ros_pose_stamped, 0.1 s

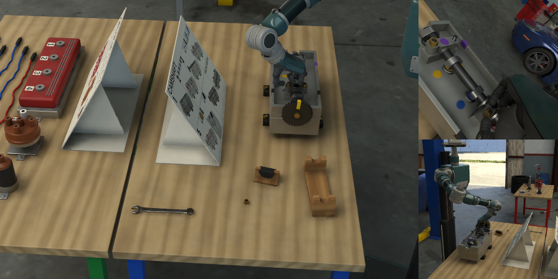R 437 -96 146, 0 0 -100, -76 -65 0, 12, tips 18 28 106, 17 66 107, 7 43 74, -10 40 66, -22 39 60. Base. Camera -17 1504 1308, 32 -70 -64, -91 -41 0
pose: {position: {x: 0.4373, y: -0.0963, z: 0.1456}, orientation: {x: 0.908, y: -0.419, z: 0.001, w: 0.000}}
gripper: {position: 0.0121}
thumb: {thumb_x: 0.0176, thumb_y: 0.0276, thumb_z: 0.1061}
index: {index_x: 0.0175, index_y: 0.0661, index_z: 0.1073}
middle: {middle_x: 0.0065, middle_y: 0.0434, middle_z: 0.0743}
ring: {ring_x: -0.0098, ring_y: 0.0404, ring_z: 0.0658}
little: {little_x: -0.0216, little_y: 0.0388, little_z: 0.0595}
base: {forward: 0.0000, left: 0.0000, turn_left: 0.000}

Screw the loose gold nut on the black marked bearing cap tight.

pose: {position: {x: 0.4372, y: -0.0960, z: 0.1454}, orientation: {x: 0.907, y: -0.420, z: 0.001, w: 0.000}}
gripper: {position: 0.0058}
thumb: {thumb_x: 0.0176, thumb_y: 0.0326, thumb_z: 0.1061}
index: {index_x: 0.0185, index_y: 0.0621, index_z: 0.1073}
middle: {middle_x: 0.0065, middle_y: 0.0434, middle_z: 0.0744}
ring: {ring_x: -0.0099, ring_y: 0.0403, ring_z: 0.0658}
little: {little_x: -0.0214, little_y: 0.0388, little_z: 0.0596}
base: {forward: 0.0002, left: 0.0000, turn_left: 0.000}
